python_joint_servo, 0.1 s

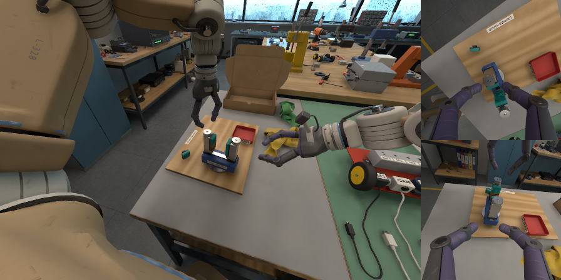R joints 96 8 -87 70 -46 27 150, 454 98 180, -6 79 -61, 97 19 14, 37, tips 0 -32 145, 0 22 145. L joints 137 24 -134 84 -73 42 -51, 446 301 204, 1 0 -100, 98 -21 1, 35, tips 0 28 146, 0 -24 146. Torso joints 443. Base. Head 34 41. Camera 97 49 499, 62 42 -66, 57 -82 0
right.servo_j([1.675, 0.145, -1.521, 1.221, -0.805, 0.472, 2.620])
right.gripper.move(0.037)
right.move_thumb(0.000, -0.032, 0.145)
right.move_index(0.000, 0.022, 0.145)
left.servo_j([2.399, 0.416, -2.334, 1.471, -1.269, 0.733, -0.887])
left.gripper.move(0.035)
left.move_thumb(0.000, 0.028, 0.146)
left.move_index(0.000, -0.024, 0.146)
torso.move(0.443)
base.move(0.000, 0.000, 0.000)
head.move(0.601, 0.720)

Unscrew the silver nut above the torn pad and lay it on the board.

right.servo_j([1.553, 0.070, -1.484, 1.089, -0.731, 0.466, 2.662])
right.gripper.move(0.047)
right.move_thumb(0.000, -0.032, 0.146)
right.move_index(0.000, 0.031, 0.147)
left.servo_j([2.399, 0.416, -2.334, 1.471, -1.270, 0.734, -0.888])
left.gripper.move(0.038)
left.move_thumb(0.000, 0.028, 0.147)
left.move_index(0.000, -0.027, 0.146)
